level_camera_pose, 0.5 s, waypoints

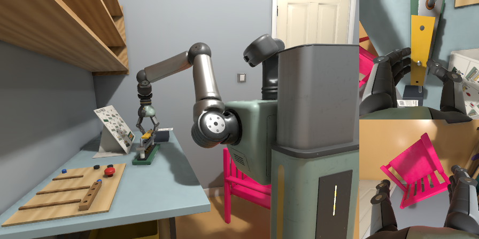R 627 204 1188, 0 100 0, -96 0 -27, 126, tips 0 -75 145, 23 74 147, 0 74 147, -23 74 147. L -180 207 948, 0 100 0, -100 0 7, 31, tips 0 25 145, 23 -24 146, 0 -24 146, -23 -24 146. Base. Camera 338, -1 15 99, 100 6 0
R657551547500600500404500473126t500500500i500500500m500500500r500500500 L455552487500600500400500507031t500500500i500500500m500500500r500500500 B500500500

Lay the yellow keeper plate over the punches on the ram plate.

L452553489500600500400500507016t500487496i500507498m500507498r500507498
